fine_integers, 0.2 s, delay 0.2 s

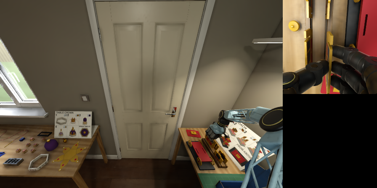R 781 -275 141, -2 9 -100, -24 97 9, 0, tips 0 -12 175, 30 9 178, 0 9 178, -30 10 178. Base. Camera 29 226 940, 85 23 -47, 26 -97 0
78149,-27476,14132,3877,-31095,-1462,0,0,-1173,17511,3034,937,17758,0,945,17761,-3034,953,17764,0,0,0

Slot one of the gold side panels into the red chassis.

73732,-21750,18832,4165,-31389,-1504,0,0,1176,16240,3034,-348,17171,0,-340,17174,-3034,-332,17177,15,1,0
